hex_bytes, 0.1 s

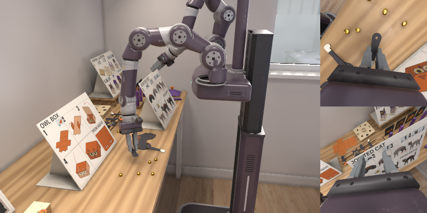R -23 345 1626, -62 67 41, 55 0 83, 50. L -122 618 1176, 10 96 -25, -92 -1 -40, 17. Base. Camera 1478, 0 33 94, 100 0 0

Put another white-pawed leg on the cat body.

8008008008008008007847D97C17EB7BF8008E4FFA800800800
